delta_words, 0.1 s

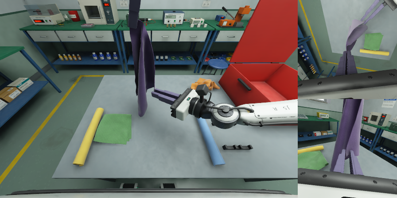R 33 318 323, -73 26 64, 66 0 75, 15. L -46 63 357, -25 92 29, 9 32 -94, 2. Base. Head 0 48. Camera 1299, 0 74 67, 100 0 0

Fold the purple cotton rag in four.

R left 1 close 4 L right 0 tipaway 0 close 2 B500500500
